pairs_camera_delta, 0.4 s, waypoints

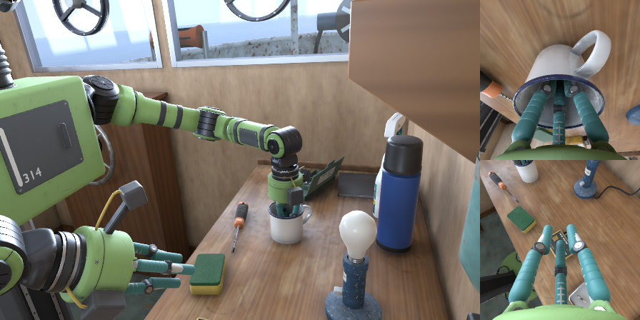R -90 156 479, 67 28 68, 74 -24 -63, 25. L 119 170 858, 8 92 39, 97 1 -23, 12. Camera 522, -8 -92 -38

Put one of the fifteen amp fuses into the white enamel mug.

R: position x=+0 y=+0 z=+0 | L: position x=+0 y=+5 z=+2 rotation rx=-0.1 ry=+0.1 rz=-0.2 grip=-1
